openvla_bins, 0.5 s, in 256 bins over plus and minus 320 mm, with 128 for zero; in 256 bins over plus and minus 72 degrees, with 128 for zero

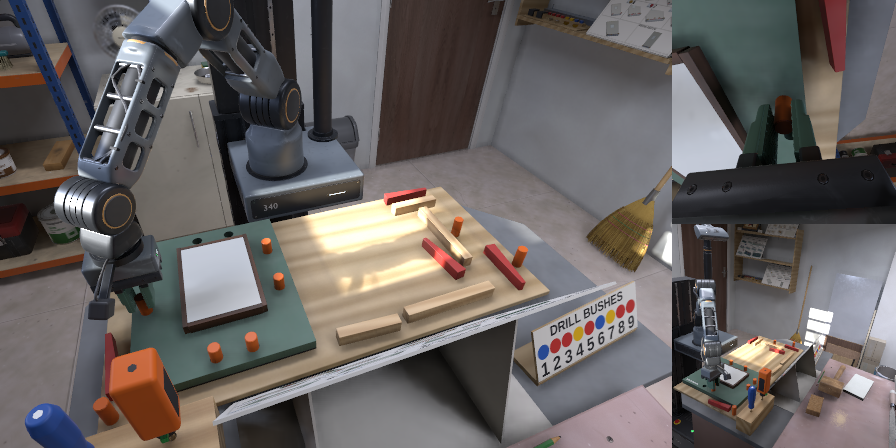R -322 121 636, -1 77 63, -94 21 -28, 18. Base. Camera 1420, 1 -78 -63

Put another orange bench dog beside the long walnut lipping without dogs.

128 131 131 127 128 128 89 128 128 128
